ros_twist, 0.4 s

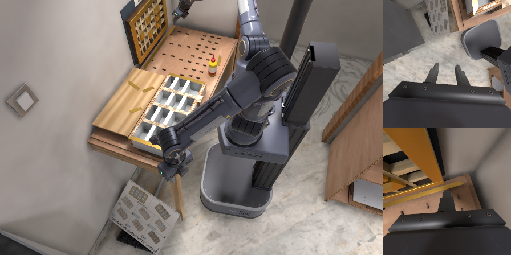R 537 -633 946, 51 -21 -84, -39 -92 0, 0. L 279 424 1052, 0 -1 -100, -58 -81 1, 40. Base. Camera 151 770 1879, 12 -55 -83, -98 -19 -2

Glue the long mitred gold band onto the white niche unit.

right_twist: {linear: {x: 0.047, y: -0.110, z: -0.127}, angular: {x: -0.08, y: -0.18, z: -0.07}}
right_gripper: {position: 0.000}
left_twist: {linear: {x: 0.000, y: -0.001, z: 0.000}, angular: {x: 0.00, y: 0.00, z: 0.00}}
left_gripper: {position: 0.040}
cmd_vel: {linear: {x: 0.000, y: 0.000}, angular: {z: 0.000}}
